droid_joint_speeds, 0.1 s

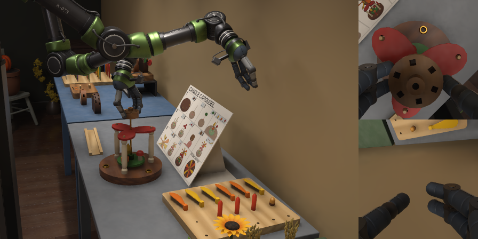R joints -9 46 60 -61 -82 -87, 818 -244 386, 45 -27 -85, -11 93 -35, 19, tips 0 -19 146, 12 18 146, -12 18 147. L joints -32 6 107 41 -100 93, 425 -82 238, 19 -13 -97, -60 -80 -1, 52, tips 0 33 145, 12 -35 147, -12 -37 146. Torso joints 765. Base. Camera 476 -1493 685, 9 94 -32, 100 -8 3

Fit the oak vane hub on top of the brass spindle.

[0.00, 0.00, 0.00, 0.00, 0.00, 0.00, 0.85, 0.000, 0.000, 0.000, 0.000, 0.000, 0.000, 0.000, 0.000, 0.000, 0.00, -0.01, -0.05, -0.01, 0.05, -0.03, 0.70, 0.000, 0.000, 0.000, 0.000, 0.000, 0.000, 0.000, 0.000, 0.000, 0.000, 0.000, 0.000, 0.00]
